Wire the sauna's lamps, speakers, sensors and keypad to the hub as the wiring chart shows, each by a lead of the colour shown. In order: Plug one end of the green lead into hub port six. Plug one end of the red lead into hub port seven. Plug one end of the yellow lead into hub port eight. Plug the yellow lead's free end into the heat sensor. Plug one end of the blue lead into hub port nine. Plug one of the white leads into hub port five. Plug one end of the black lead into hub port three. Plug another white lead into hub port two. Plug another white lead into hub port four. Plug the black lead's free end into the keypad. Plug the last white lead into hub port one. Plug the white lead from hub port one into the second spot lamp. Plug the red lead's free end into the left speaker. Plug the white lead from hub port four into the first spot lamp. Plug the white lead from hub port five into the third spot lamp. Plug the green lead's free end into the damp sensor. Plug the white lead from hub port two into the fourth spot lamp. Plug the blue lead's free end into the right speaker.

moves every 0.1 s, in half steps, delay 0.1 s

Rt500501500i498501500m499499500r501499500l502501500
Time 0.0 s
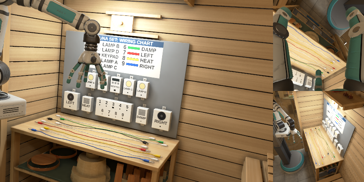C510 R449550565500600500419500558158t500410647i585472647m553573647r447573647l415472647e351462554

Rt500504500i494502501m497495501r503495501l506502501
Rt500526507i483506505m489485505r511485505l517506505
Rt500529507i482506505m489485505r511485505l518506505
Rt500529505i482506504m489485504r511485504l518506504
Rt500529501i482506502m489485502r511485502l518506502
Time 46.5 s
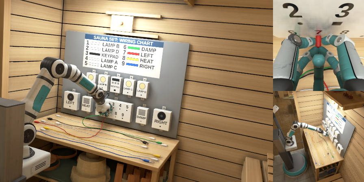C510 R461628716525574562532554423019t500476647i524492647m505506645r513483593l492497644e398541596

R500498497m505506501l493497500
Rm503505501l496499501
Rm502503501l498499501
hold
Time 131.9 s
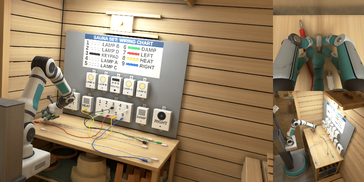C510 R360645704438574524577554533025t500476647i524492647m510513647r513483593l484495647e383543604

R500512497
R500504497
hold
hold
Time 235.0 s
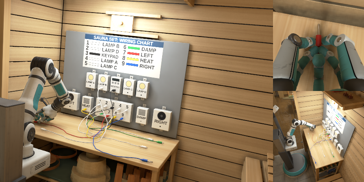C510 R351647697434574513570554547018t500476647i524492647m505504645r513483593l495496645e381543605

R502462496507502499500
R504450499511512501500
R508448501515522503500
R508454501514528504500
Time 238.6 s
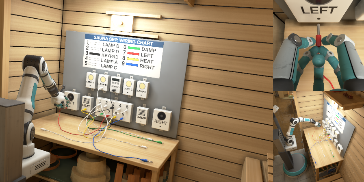C510 R380628737525574562532554422018t500476647i524492647m505504645r513483593l495496645e371542604

R509498514
R505496509
R504496505
R504496505
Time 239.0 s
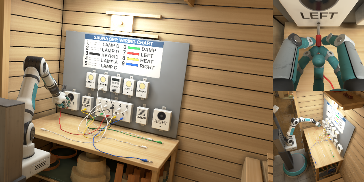C510 R381628739525574562532554422018t500476647i524492647m505504645r513483593l495496645e371543606

R504496505
R504496502
hold
hold
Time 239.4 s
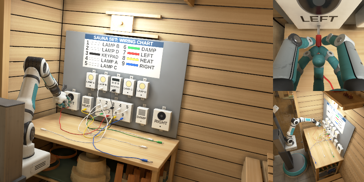C510 R381628740525574562532554422018t500476647i524492647m505504645r513483593l495496645e372544607

hold
R503494503
R505492509
R506494510
R505496509
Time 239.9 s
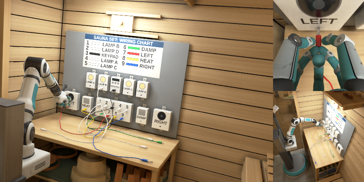C510 R382628742525574562532554422018t500476647i524492647m504505645r513483593l494497645e372544608

R506496510
R508496512
R508498512
R508498512
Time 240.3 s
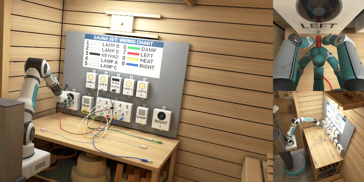C510 R383628744525575562532554422019t500476647i524492647m504506645r513483593l494498645e372546610

R507496515
R509498516l512502493
R511500519m496487492
R511500519
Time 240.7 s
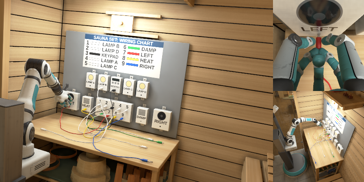C510 R383627746525575562532554422019t500476647i524492647m502508645r513483593l492500646e372547611

R510498518
R509498514m494489492l511502493
R506500508
R503502500
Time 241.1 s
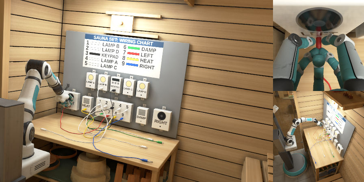C510 R384627747525575562532554422020t500476647i524492647m502509646r513483593l492501646e372548612

R500502494
R499502490
Rm493491492l510504493
R500498494m492493493
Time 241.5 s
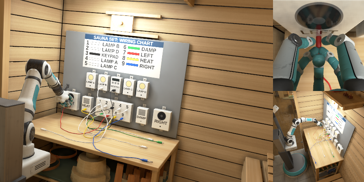C510 R384628746525574562532554422018t500476647i524492647m505505645r513483593l495497645e372547611

hold
hold
Rm504506501l493498501
hold
Rm505506501l493498501
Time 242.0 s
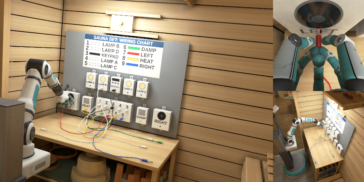C510 R384628746525574562532554422019t500476647i524492647m506506644r513483593l493497644e372547611

Rm505507501l492498501
Rm502504501l495499501
hold
Rl499500501
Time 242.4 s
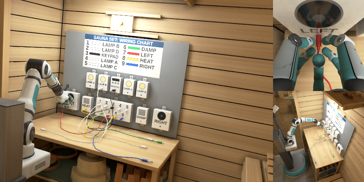C510 R383628746525574562532554422025t500476647i524492647m510514647r513483593l484494647e372547611

Rm499500501
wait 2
R492478475
R484460453503496500500l500501500
R480452439506486495500
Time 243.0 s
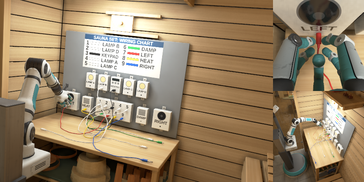C510 R382624742524574563533555423025t500476647i524492647m510513647r513483593l484494647e372543605

R481458435508478488500
R483466436511474485500
R484474440514470486500
R485478442514468486500
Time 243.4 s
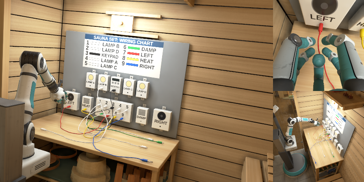C510 R377616728518565574553557437025t500476647i524492647m510513647r513483593l484495647e372534589

R488480442511468485500
R489482441510468487500
R489486441511468488500
R494492440511468488500
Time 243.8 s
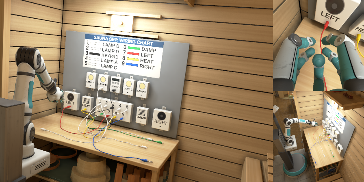C510 R374612716505557582572555458025t500476647i524492647m510513647r513483593l484495647e374530573

R497500437509466489500
R501508436505466490500
R507516437502464490500
R511524436499464493500
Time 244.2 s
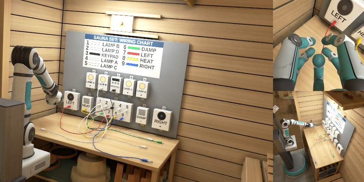C510 R374613702487553584585550481025t500476647i524492647m510513647r513483593l484495647e375529562

R515526437496464493500
R516526439494464492500
R518528440490464495500
R519528442487466498500
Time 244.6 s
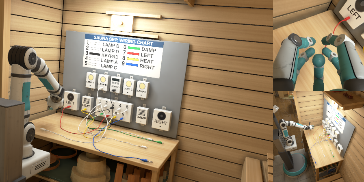C510 R377620687466558574589545506025t500476647i524492647m510513647r513483593l484495647e375529558

R522528442485466497500
R522528445483466499500
R521528448482468500500
R521528448479470500500
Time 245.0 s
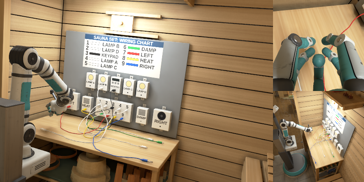C510 R380626676452566558587545521025t500476647i524492647m510513647r513483593l484495647e376529561

R521526448477470501500
R520528449476470502500
R520528452477472504500
R518526456481482503500
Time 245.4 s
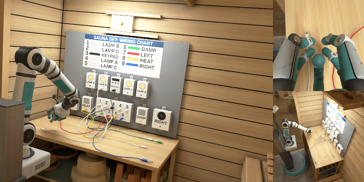C510 R384633662440573532580552532025t500476647i524492647m510513647r513483593l484495647e380530568

R516520463486492502500
R508510478491496502500
R504504492
R502500499
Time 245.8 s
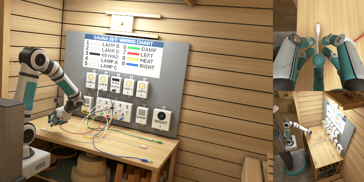C510 R386636658438574526578554531025t500476647i524492647m510513647r513483593l484495647e382530570

hold
hold
hold
R478510508
R455520518500498500500
